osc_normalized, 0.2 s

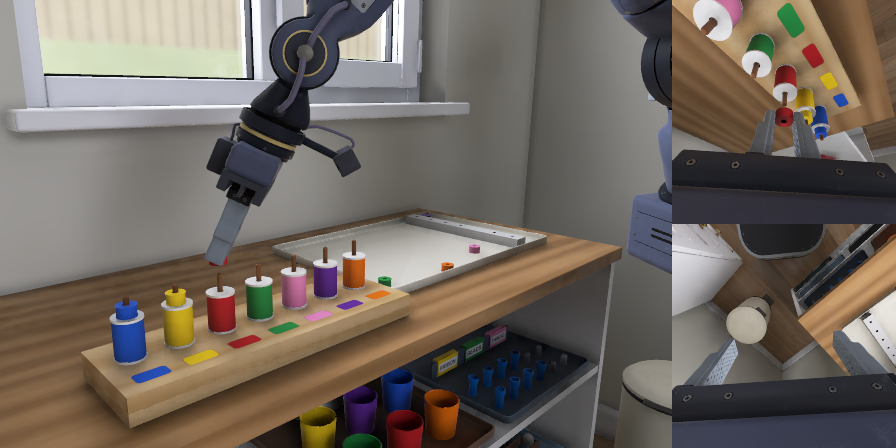R 377 -10 292, 0 0 -100, 0 100 0, 110. L 53 747 127, 3 42 -91, -100 7 0, 20. Base. Camera -527 665 289, 97 -8 -23, -8 -100 0

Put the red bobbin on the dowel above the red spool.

[0.000, 0.000, 0.000, 0.000, 0.000, 0.000, -1.00, 0.005, -0.001, -0.047, 0.000, 0.000, 0.000, 0.71, 0.000, 0.000, 0.000]
